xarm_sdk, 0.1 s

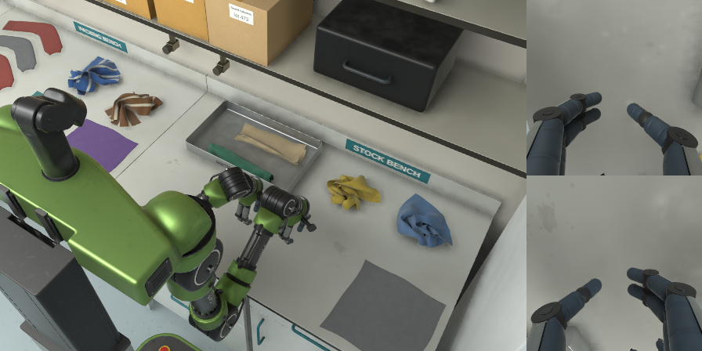R 502 -246 93, 0 0 -100, -97 26 0, 32, tips 0 -25 146, 12 24 147, -12 24 147. L 495 -92 89, -1 0 -100, 100 -5 -1, 32, tips 0 25 146, 12 -24 147, -12 -24 147. Base. Camera -282 -652 1437, 53 35 -77, 54 -84 -1
right.set_servo_cartesian([502.0, -245.7, 93.4, 180.0, 0.0, -105.1])
right.set_gripper_position(215)
right.move_thumb(0.0, -24.8, 145.7)
right.move_index(11.5, 24.3, 146.6)
right.move_middle(-11.5, 24.1, 146.6)
left.set_servo_cartesian([494.7, -91.6, 88.9, -179.6, 0.1, 87.1])
left.set_gripper_position(216)
left.move_thumb(0.0, 25.1, 145.6)
left.move_index(11.5, -24.0, 146.8)
left.move_middle(-11.5, -24.2, 147.1)
base.move(0.0, 0.0, 0.0)

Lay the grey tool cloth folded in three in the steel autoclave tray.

right.set_servo_cartesian([502.1, -247.0, 93.0, 179.9, 0.2, -105.1])
right.move_thumb(0.0, -24.8, 145.6)
right.move_index(11.5, 24.4, 146.5)
right.move_middle(-11.5, 24.2, 146.6)
left.set_servo_cartesian([494.8, -93.0, 88.8, -179.6, -0.1, 87.0])
left.set_gripper_position(217)
left.move_index(11.5, -24.1, 146.7)
left.move_middle(-11.5, -24.4, 147.0)
base.move(0.0, -42.3, -0.1)
